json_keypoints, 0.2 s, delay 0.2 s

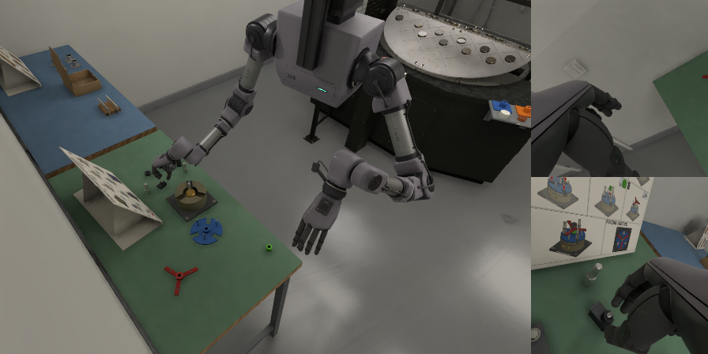R 387 -501 68, 1 -1 -100, 42 -91 2, 24, tips 15 27 124, 22 66 125, 5 66 125, -11 40 66, -27 38 59. L 441 269 409, 0 0 -100, -100 0 0, 96, tips 15 12 123, 26 -105 124, 5 -106 125, -16 -106 122, -40 -102 103. Base. Camera 967 462 1193, -57 -39 -72, -61 79 5
{"right": {"points": [385.2, -499.9, 187.7, 377.4, -481.3, 67.3, 396.2, -521.6, 68.1], "thumb": [14.9, 26.8, 124.1], "index": [22.2, 66.2, 125.0], "middle": [5.0, 66.5, 125.4], "ring": [-11.3, 40.0, 65.8], "little": [-27.1, 37.9, 59.1]}, "left": {"points": [440.6, 269.4, 529.4, 382.7, 269.4, 409.4, 498.7, 269.3, 409.5], "thumb": [15.0, 12.0, 123.1], "index": [25.9, -105.4, 124.4], "middle": [5.0, -106.2, 125.3], "ring": [-16.1, -106.3, 121.7], "little": [-39.7, -102.0, 103.2]}, "base": [0.0, 0.0, 0.000]}

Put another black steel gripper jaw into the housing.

{"right": {"points": [391.1, -512.5, 181.3, 383.6, -494.3, 60.8, 400.3, -536.0, 61.8], "thumb": [14.8, 26.6, 124.5], "index": [22.3, 66.2, 125.0], "middle": [5.0, 67.2, 125.3], "ring": [-11.5, 40.7, 65.5], "little": [-27.1, 37.8, 59.2]}, "left": {"points": [440.2, 269.6, 529.5, 382.2, 269.5, 409.6, 498.2, 269.5, 409.5]}, "base": [-0.2, 0.3, 0.000]}
